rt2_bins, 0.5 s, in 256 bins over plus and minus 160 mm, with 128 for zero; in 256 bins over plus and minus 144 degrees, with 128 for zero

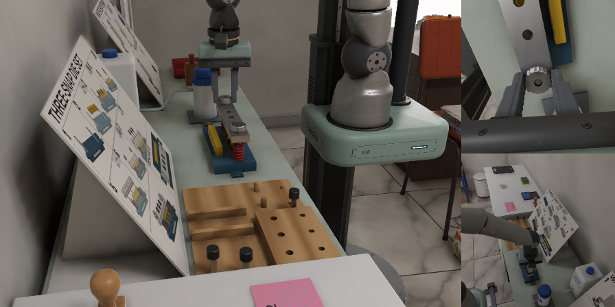R 93 -353 70, 0 0 -100, -14 -99 0, 29. Camera 1103 -512 421, -89 15 -43, 17 98 -1

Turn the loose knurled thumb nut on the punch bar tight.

0 128 128 128 128 128 75 255
